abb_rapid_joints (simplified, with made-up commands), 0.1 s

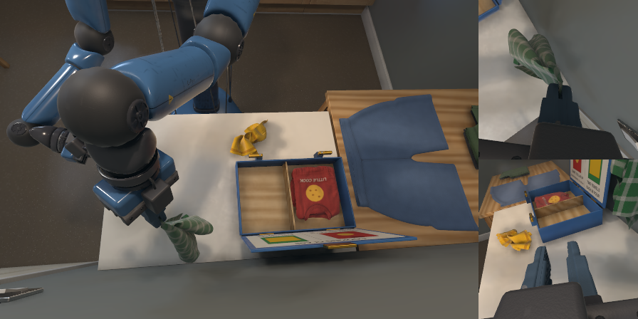R joints 30 13 76 75 -108 -95, 498 -221 273, 20 95 -24, 98 -20 0, 22. L joints -25 59 70 -10 -108 71, 708 -44 524, 38 0 -93, 72 -63 29, 2. Torso joints 832. Base. Camera 751 64 947, -31 9 -95, 6 100 7
T_ROB_R: MoveAbsJ [30.1,12.7,76.4,75.0,-107.7,-95.4], v10, fine, tool0;
T_ROB_R: g_MoveTo 21.9;
T_ROB_L: MoveAbsJ [-25.4,59.1,69.6,-9.5,-108.2,71.4], v10, fine, tool0;
T_ROB_L: g_MoveTo 1.9;
Set_torso [831.7];
Set_base [0.0,0.0,0.0];

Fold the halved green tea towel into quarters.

T_ROB_L: MoveAbsJ [-25.9,56.4,75.2,-10.6,-107.8,76.7], v300, fine, tool0;
T_ROB_L: g_MoveTo 0.0;
Set_base [0.0,-0.2,0.0];
